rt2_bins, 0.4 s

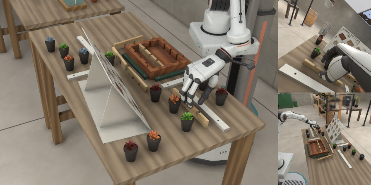R 375 710 66, 21 7 -97, 91 34 22, 36, tips 21 38 177, 33 95 178, 9 95 178, -14 57 94, -30 56 85. Base. Camera 749 1746 914, -11 -79 -60, -99 13 1

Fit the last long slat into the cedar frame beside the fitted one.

0 128 128 126 128 128 128 188 128 128 128 128 128 128 128 128 128 128 128 128 128 128 128 128 128 128
